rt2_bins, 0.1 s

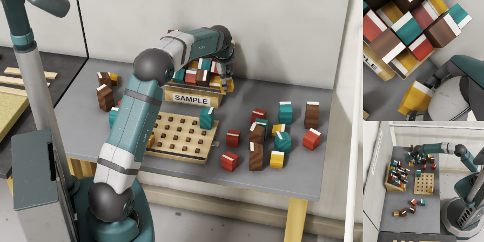R 513 459 150, 1 -23 -97, 51 84 -19, 21, tips 15 22 124, 16 71 125, 6 45 63. Base. Camera 52 -913 1270, 16 73 -66, 97 -25 -4

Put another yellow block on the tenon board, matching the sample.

0 117 124 131 114 130 156 238 128 128 128 128 128 128 128 128 128 128 128 128
